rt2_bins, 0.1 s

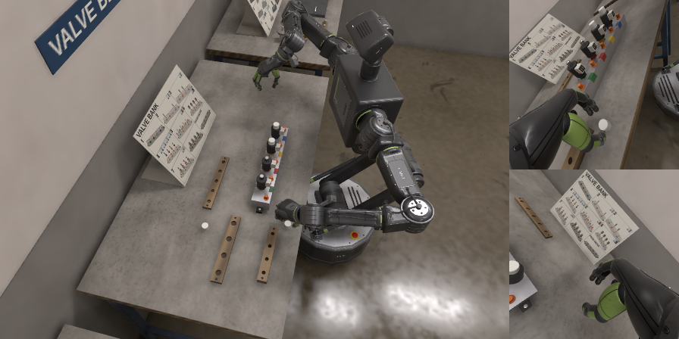R 362 -186 195, 1 1 -100, 100 0 1, 44, tips 15 17 124, 24 77 125, 6 77 125, -10 41 66, -22 39 60. L 363 384 53, 3 -2 -100, -49 87 -3, 42, tips 15 -19 124, 23 -75 126, 7 -75 125, -10 -40 66, -21 -39 60. Base. Camera 562 1020 1212, -7 -60 -80, -99 13 -1

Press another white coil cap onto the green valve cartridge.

0 127 106 130 128 128 128 136 128 128 128 128 128 128 128 128 128 128 128 128 128 128 128 128 128 128 128 128 128 144 128 128 128 128 128 128 128 128 128 128 128 128 128 128 128 128 128 128
